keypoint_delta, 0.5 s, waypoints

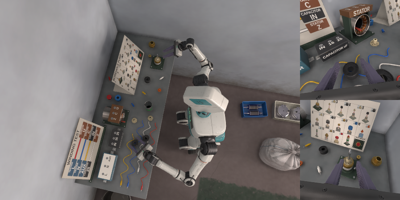R 45 1746 909, -73 68 2, 3 0 100, 41. L -207 1870 196, -61 57 55, 67 0 74, 70. Base. Camera 1912, -4 96 28, 100 4 0

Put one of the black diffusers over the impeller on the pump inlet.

R500500500500500500500500500 L500519501499500500499500500
